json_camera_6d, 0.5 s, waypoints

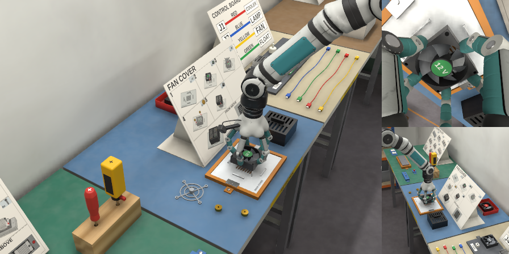R 183 80 1335, 0 81 59, 55 -49 68, 79, tips 0 -52 146, 42 -15 146, 25 37 146, -25 37 146, -44 -16 146. Base. Camera 922, -1 -80 -59
{"arm": {"position": [0.183, 0.080, 1.335], "rotation": [-0.835, -0.322, 0.446, 0.550, -0.491, 0.675], "gripper": 0.079, "thumb": [0.000, -0.052, 0.146], "index": [0.042, -0.015, 0.146], "middle": [0.025, 0.037, 0.146], "ring": [-0.025, 0.037, 0.146], "little": [-0.044, -0.016, 0.146]}, "base": [0.000, 0.000, 0.000]}

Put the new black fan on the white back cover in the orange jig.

{"arm": {"position": [0.184, 0.101, 1.349], "rotation": [-0.835, -0.321, 0.447, 0.550, -0.491, 0.675], "gripper": 0.062, "thumb": [0.000, -0.028, 0.140], "index": [0.016, -0.005, 0.136], "middle": [0.010, 0.014, 0.136], "ring": [-0.010, 0.014, 0.136], "little": [-0.016, -0.005, 0.136]}, "base": [0.000, 0.000, 0.000]}
